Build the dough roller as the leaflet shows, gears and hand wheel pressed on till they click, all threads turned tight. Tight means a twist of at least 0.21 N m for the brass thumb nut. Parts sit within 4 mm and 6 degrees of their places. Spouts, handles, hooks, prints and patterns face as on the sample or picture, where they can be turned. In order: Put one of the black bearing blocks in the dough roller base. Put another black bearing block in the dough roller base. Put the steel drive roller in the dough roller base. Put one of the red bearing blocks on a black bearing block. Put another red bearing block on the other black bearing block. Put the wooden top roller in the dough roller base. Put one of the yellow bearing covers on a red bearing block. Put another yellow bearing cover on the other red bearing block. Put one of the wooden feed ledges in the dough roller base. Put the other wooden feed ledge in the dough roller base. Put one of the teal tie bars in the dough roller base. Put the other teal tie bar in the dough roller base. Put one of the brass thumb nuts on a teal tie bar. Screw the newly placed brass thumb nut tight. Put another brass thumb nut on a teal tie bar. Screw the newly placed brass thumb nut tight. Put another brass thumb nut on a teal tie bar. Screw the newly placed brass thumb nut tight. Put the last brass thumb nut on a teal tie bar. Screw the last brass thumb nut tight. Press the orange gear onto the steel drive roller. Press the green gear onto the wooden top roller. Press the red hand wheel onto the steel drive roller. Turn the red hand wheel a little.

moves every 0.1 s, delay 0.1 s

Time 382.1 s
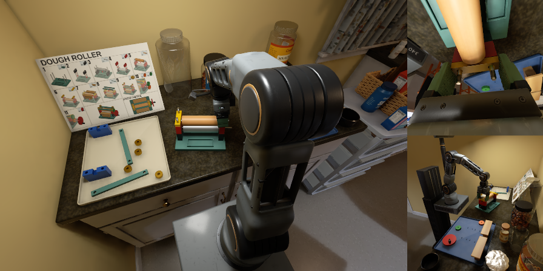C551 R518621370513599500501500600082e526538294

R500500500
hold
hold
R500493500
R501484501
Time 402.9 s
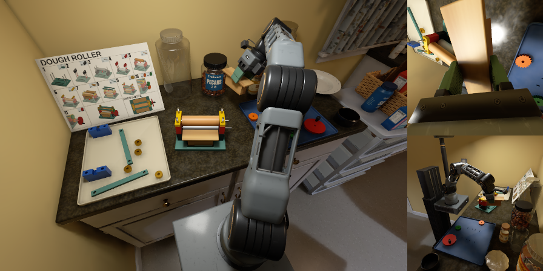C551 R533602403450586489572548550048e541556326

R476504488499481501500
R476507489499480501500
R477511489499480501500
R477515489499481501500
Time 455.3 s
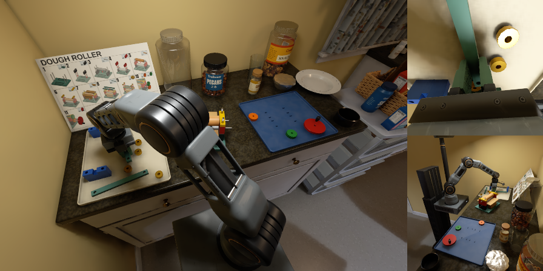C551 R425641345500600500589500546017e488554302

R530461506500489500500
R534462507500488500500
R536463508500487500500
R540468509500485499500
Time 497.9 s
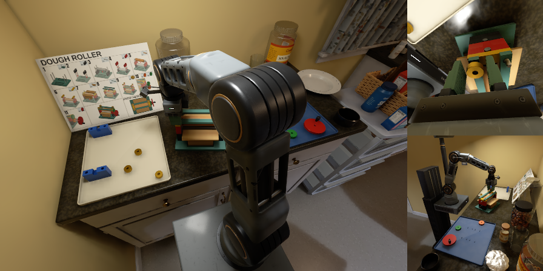C551 R475616364500600501493499600037e516539295

R500500500500447500500
R500500500500447500500
R500500500500447500500
R500500500500447500500
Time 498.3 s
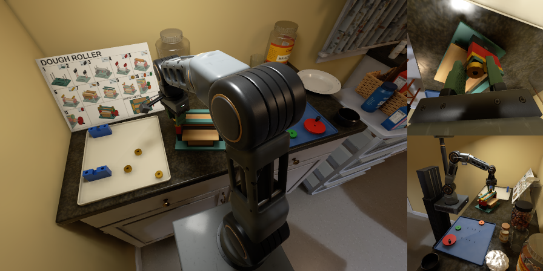C551 R475616364500600500424500565037e516539295

R500500500501448500463
R500500500501453500500
R500500500500460500500
R500500500500476500500
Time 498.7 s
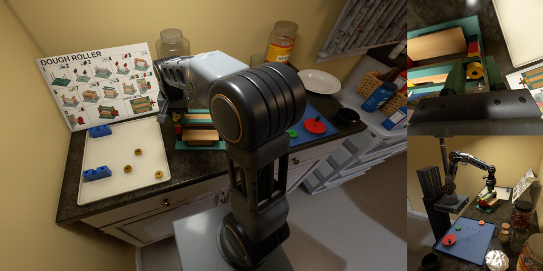C551 R475616364500600501400500495037e516539295

hold
R501500500500499500500
hold
hold
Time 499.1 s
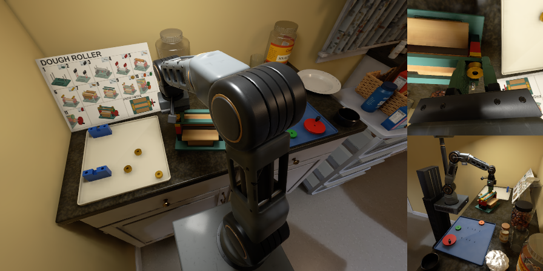C551 R475616364500600501403500474025e516539295

hold
R500500500500517500500
R500500500500534500500
R500500500500545500500
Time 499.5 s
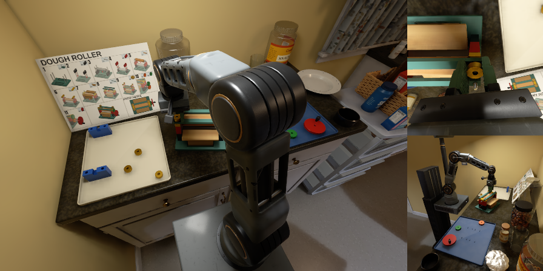C551 R475616364500600501400500491025e516539295

R500500500500550500500
R500500500500552500500
R500500500500553500500
R500500500500553500500
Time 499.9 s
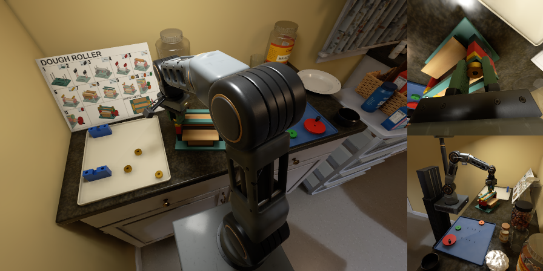C551 R475616364500600501420500560025e516539295

R500500500500553500500
R500500500500553501500
R500500500500553501500
R500500500500553500500
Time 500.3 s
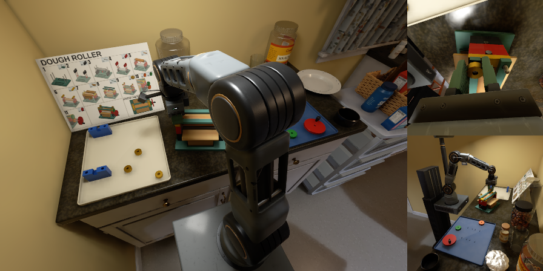C551 R475616364500600501486499599025e516539295

R500500500500553500500
R500500500500553501500
R500500500500553501500
R500500500500553500500
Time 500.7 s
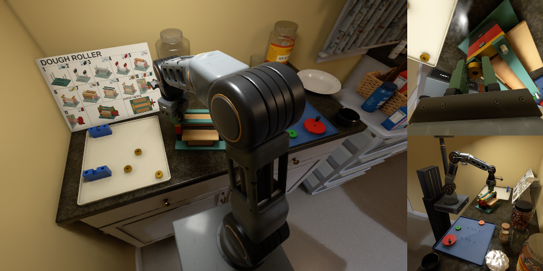C551 R475616364500600500560500580025e516539295

R500500500500554500500
R500500500500554500500
R500500500500553500500
R500500500500553500500
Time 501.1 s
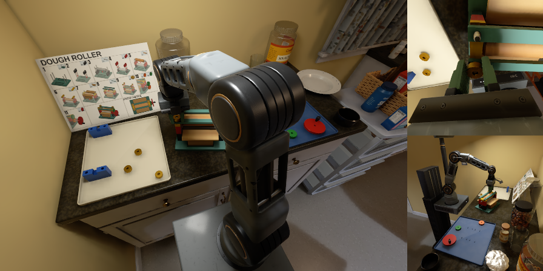C551 R475616364500600500599500513025e516540296

R500500500500553500500
R500500500500553500500
R500500500500553500500
R500500500500553500500
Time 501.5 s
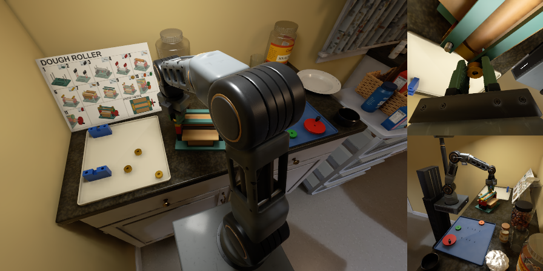C551 R475616364500600500579500439025e516540296

R500500500500553500500
R500500500500553500500
R500500500500553500500
R500500500500553500500
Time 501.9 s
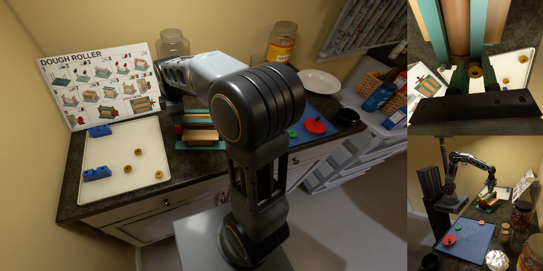C551 R475616364500600500512500401025e516540296

R500500500500552500512
R500500500500548500500
R500500500500540500500
R500500500500524500500
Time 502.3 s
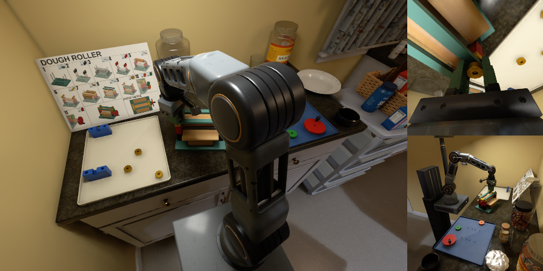C551 R475616364500600500443500418025e516539296

hold
hold
hold
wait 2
R500500500500484500500
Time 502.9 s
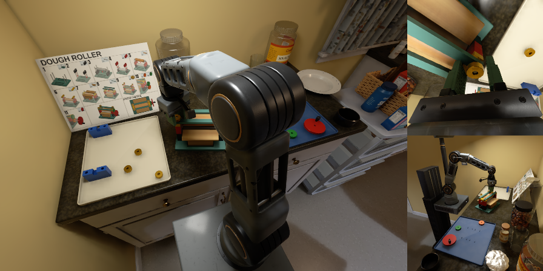C551 R475616364500600500432500427037e516539295

R500499500500466500500
R500499500500455500500
R500500500500450500500
R500500500500448500500
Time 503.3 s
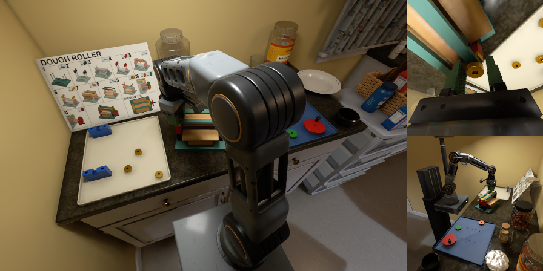C551 R475616364500600500467500405037e516539295

R500500500500447500500
R500500500500447500500
R500500500500447500500
R500500500500447500500
